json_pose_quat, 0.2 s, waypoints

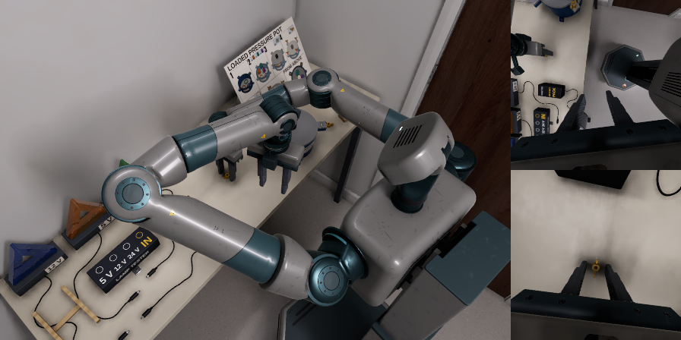R 640 94 20, 0 0 -100, 98 22 0, 44. L 338 137 328, 0 0 -100, -89 -46 0, 50. Base. Camera -99 546 1189, 47 -37 -80, -63 -78 -1
{"right": {"position": [0.640, 0.094, 0.020], "rotation": [0.001, -0.625, -0.781, 0.002], "gripper": 0.044}, "left": {"position": [0.338, 0.137, 0.328], "rotation": [0.001, 0.853, -0.522, 0.001], "gripper": 0.050}, "base": [0.000, 0.000, 0.000]}

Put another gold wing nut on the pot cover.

{"right": {"position": [0.639, 0.094, 0.016], "rotation": [0.001, -0.625, -0.781, 0.001]}, "left": {"rotation": [0.000, 0.853, -0.522, 0.001]}}
